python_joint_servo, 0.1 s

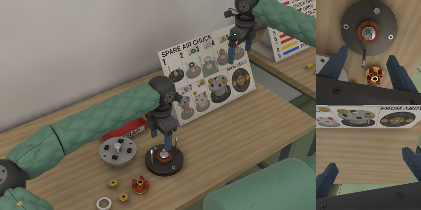R joints 18 110 1 103 113 -104 13, 532 -681 244, 0 0 -100, 0 -100 0, 110. L joints 109 7 -86 106 109 -91 -3, 536 -235 117, 0 0 -100, -97 23 0, 66. Torso joints 447. Camera -40 418 986, 52 -57 -64, -75 -67 -1
right.servo_j([0.318, 1.916, 0.019, 1.803, 1.978, -1.817, 0.231])
right.gripper.move(0.110)
left.servo_j([1.896, 0.116, -1.500, 1.853, 1.904, -1.581, -0.053])
left.gripper.move(0.066)
torso.move(0.447)

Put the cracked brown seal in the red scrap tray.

right.servo_j([0.317, 1.917, 0.020, 1.804, 1.979, -1.816, 0.233])
left.servo_j([1.879, 0.089, -1.522, 1.844, 1.875, -1.555, -0.043])
